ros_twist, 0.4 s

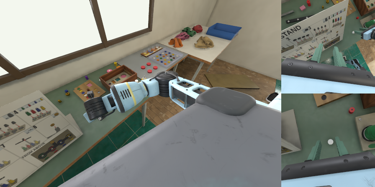R 498 39 875, 49 12 -86, 25 -97 1, 42. L 418 347 1124, 45 -21 -87, -42 -91 0, 32. Base. Head -30 50. Camera 153 -39 1363, 56 -32 -77, -50 -87 0

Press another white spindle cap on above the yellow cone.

right_twist: {linear: {x: 0.000, y: 0.001, z: -0.018}, angular: {x: 0.00, y: 0.00, z: 0.00}}
right_gripper: {position: 0.042}
left_twist: {linear: {x: 0.000, y: 0.000, z: 0.000}, angular: {x: 0.00, y: 0.00, z: 0.00}}
left_gripper: {position: 0.032}
cmd_vel: {linear: {x: 0.000, y: 0.000}, angular: {z: 0.000}}
head: {pan: 0.00, tilt: 0.00}
